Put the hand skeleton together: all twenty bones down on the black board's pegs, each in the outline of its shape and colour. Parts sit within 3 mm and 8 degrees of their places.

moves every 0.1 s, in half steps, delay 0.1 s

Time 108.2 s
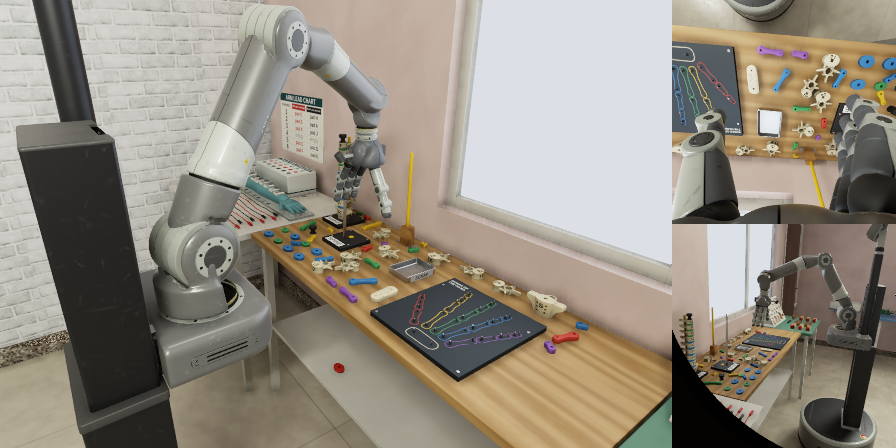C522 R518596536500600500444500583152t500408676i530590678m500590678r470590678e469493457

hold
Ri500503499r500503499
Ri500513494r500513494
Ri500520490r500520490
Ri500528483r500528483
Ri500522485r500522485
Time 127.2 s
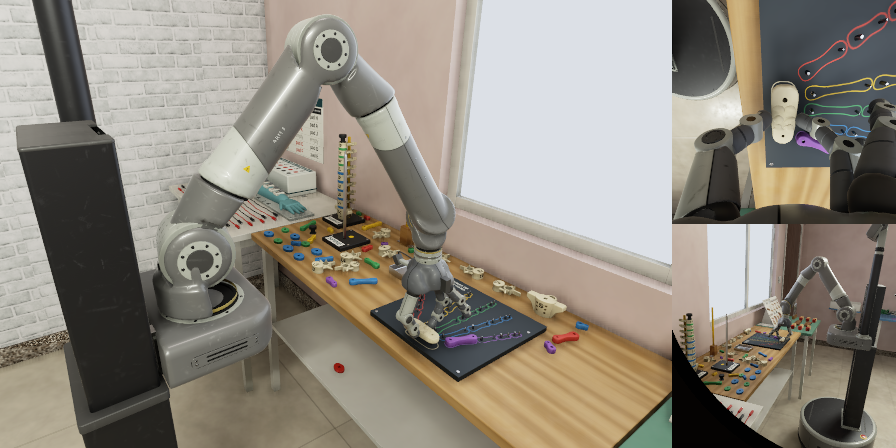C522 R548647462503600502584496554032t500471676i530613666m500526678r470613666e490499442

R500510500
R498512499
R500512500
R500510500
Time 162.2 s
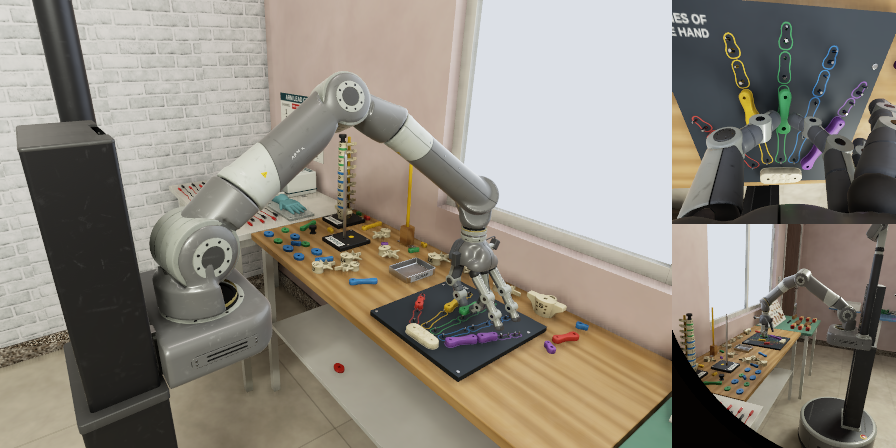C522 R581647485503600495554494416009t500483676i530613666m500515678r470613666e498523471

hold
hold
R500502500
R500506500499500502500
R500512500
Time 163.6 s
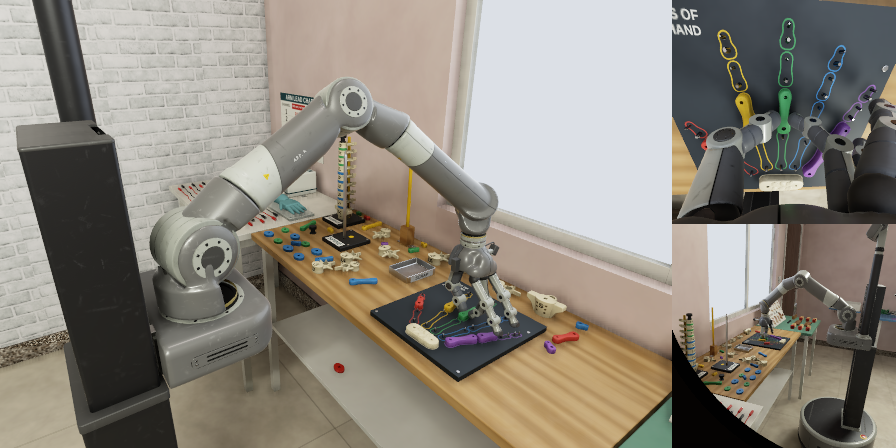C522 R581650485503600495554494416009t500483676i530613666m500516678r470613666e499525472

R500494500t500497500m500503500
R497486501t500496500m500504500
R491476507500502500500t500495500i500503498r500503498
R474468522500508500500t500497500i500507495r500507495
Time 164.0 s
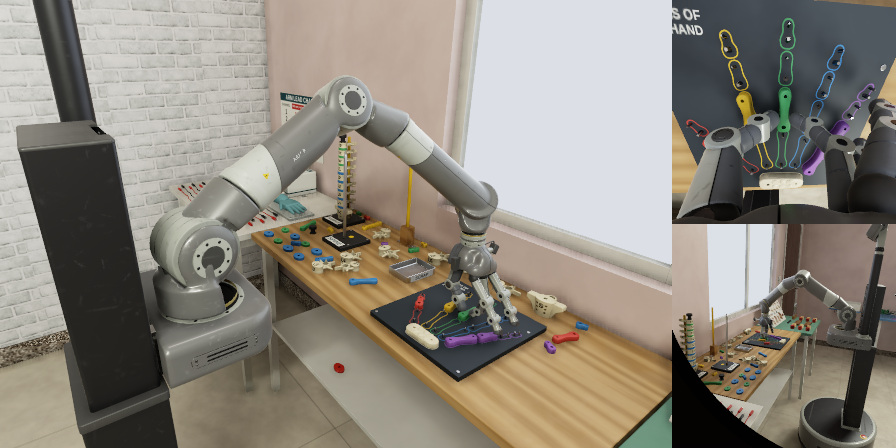C522 R580648485503600495554494416016t500480676i530613666m500519678r470613666e498523472

R453464539498512499500i500509493r500509493
R429474557498516499500i500507494r500508494
R410488571498520499500i500505496r500505495
R402496579498522499500i500503497r500503497
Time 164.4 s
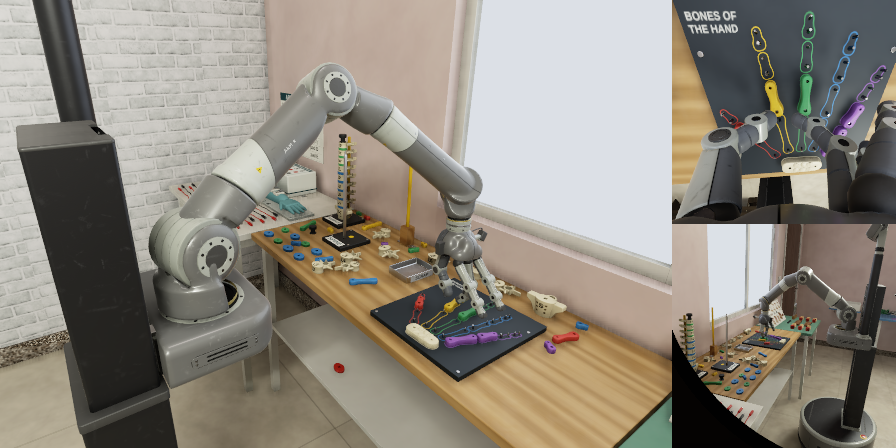C522 R568642495503600494544493411019t500478676i530622659m500520678r470622659e486517477

R400500580498522499500r500502498
R398500579497522501500i500501499
R400500580497522501500
R399500582498522499500
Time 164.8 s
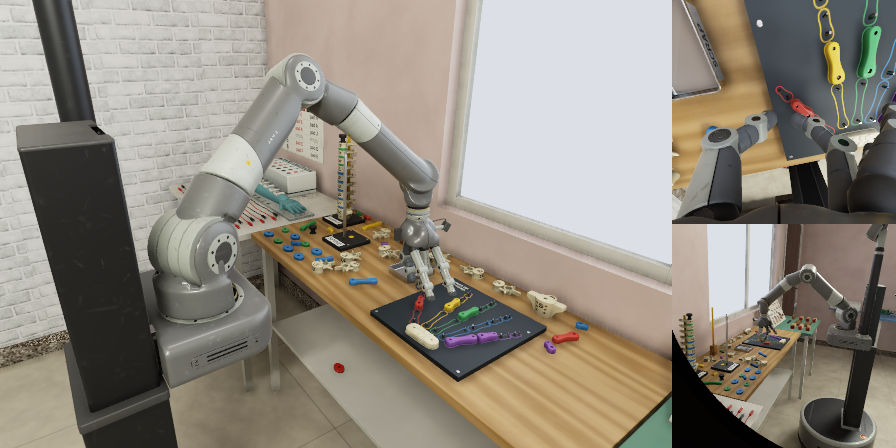C522 R546642512502600492528492404019t500478676i530625657m500520678r470624657e470514486

R400500580498522499500
R407502572499522502500
R422506563499518502500
R445520544499514502500
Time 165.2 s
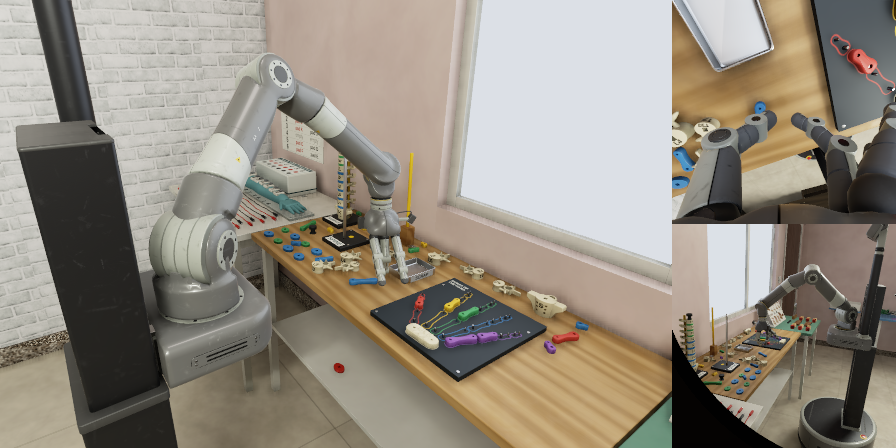C522 R525642529501600491512491401019t500478676i530625657m500520678r470625657e456515492

R465532527500508500500
R486534512
R497526503
R500512500
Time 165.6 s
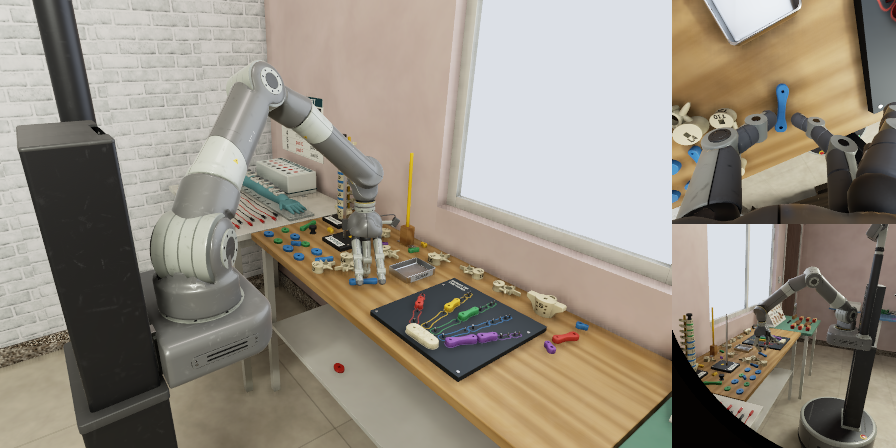C522 R518648534501599490506490401019t500478676i530625657m500520678r470625657e454519496

R501504498
hold
hold
R500510500
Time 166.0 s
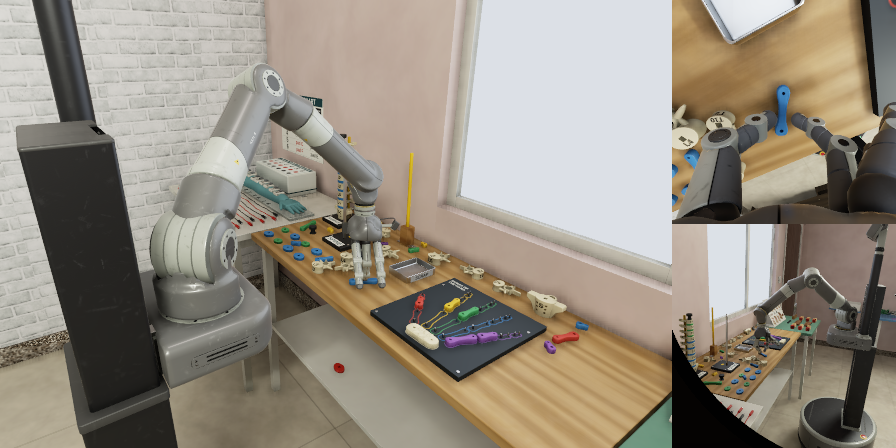C522 R518650534501600490507490401019t500478676i530625657m500520678r470625657e454519496

R501518498
R501520498
R500516500t500505500m500495500
R500510500t500506500
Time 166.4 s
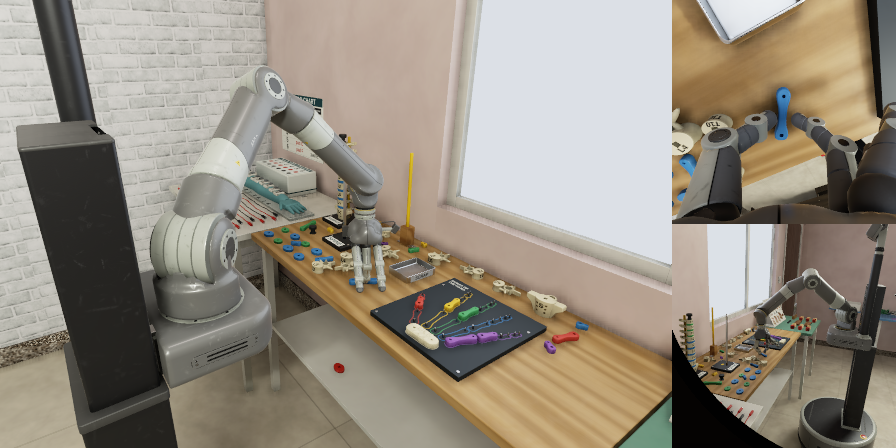C522 R518653534501600490507490401019t500478676i530625657m500520678r470625657e455522497

Rt500506500m500495500
Rt500506500m500494500
Rt500501499m500498499
Rt500503499i500496503m500496498r500497503
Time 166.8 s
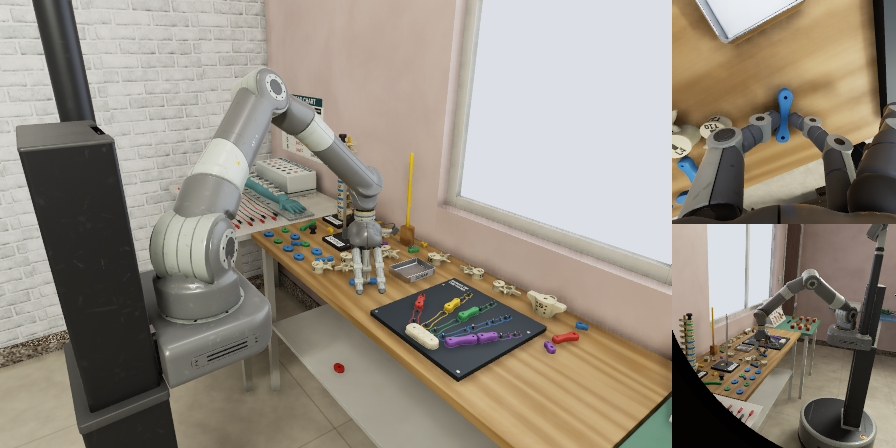C522 R518654534501600491507491401009t500483677i530625657m500515679r470625657e455522497

Ri500493506m500496498r500494505
Rt500504499i500493506m500495499r500493506
Ri500494505r500493505
R501498498i500495504m500495498r500494504
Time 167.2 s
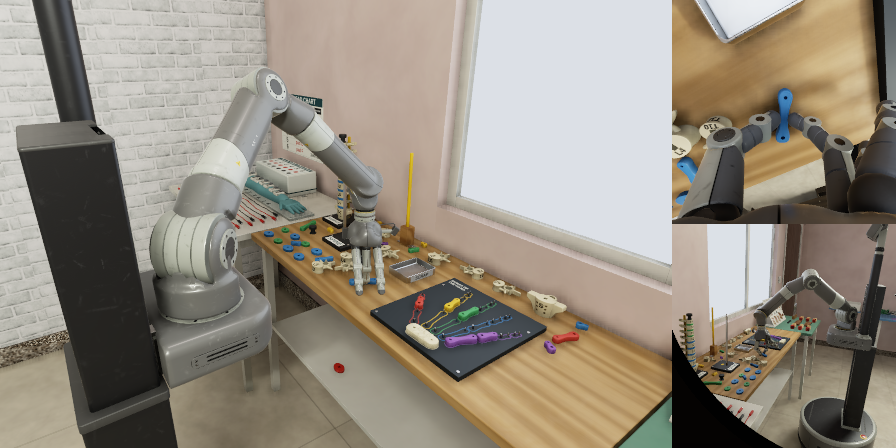C522 R518654534501600491507491401009t500483676i530618662m500515678r470619662e455522497

R500494500
R500486500
R500480500i500498501r500499501
R500486500
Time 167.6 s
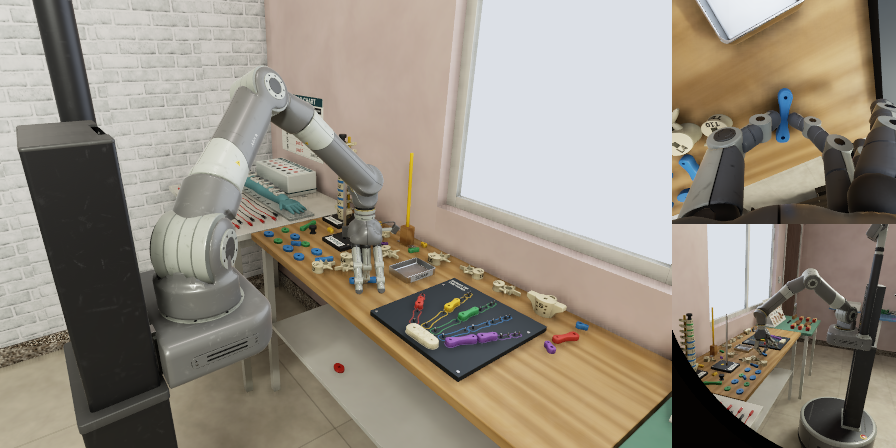C522 R519651534501600490507490401009t500483676i530614665m500515678r470614665e455520496

hold
hold
R502488496
R506476492
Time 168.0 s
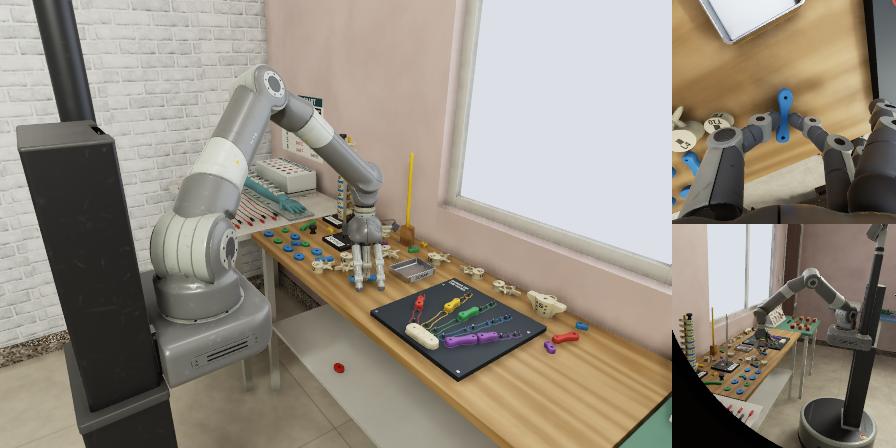C522 R519650533501600490507490401009t500483676i530613666m500515678r470613666e454519496

R519466475500496500500
R534464454500492500500
R551474430499490502500
R563488416499488502500
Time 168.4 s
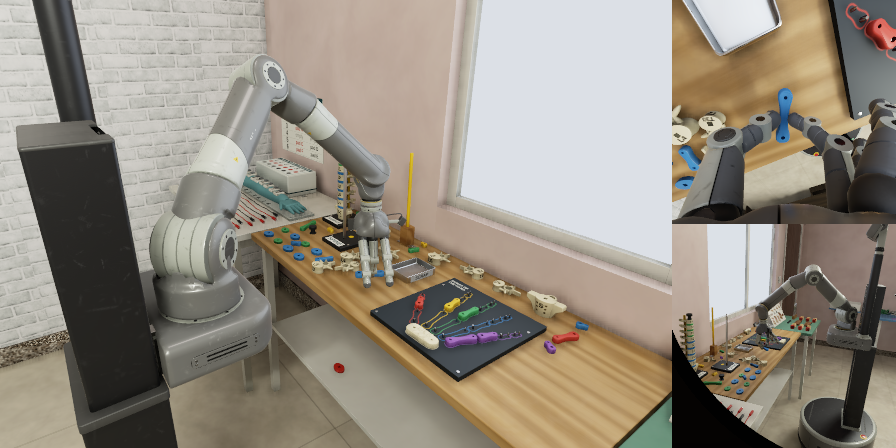C522 R526643524501600490512490401009t500483676i530613666m500515678r470613666e458514490

R569498407500488500500
R570498404500488500500
R570498404498486499500
R572500404498486499500
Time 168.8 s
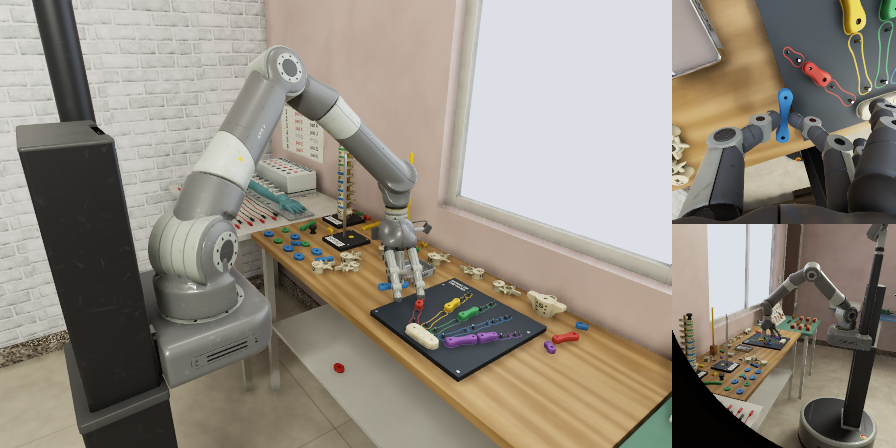C522 R541643503502600490522490403009t500483676i530613666m500515678r470613666e469510483

R570500404500488500500
R570500404500488500500
R570500404498486499500
R569502407498486499500
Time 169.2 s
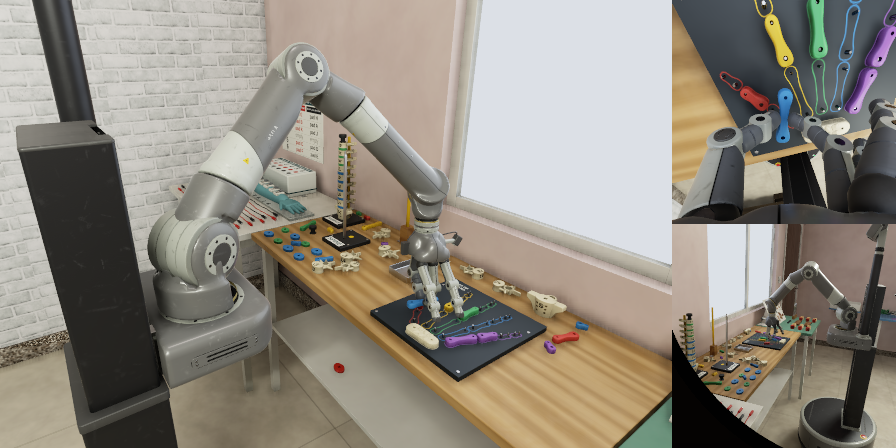C522 R556643482502600490532490406009t500483676i530613666m500515678r470613666e481510474

R560508419501488498500
R548516436501490498500
R530518458
R515514478500498500500
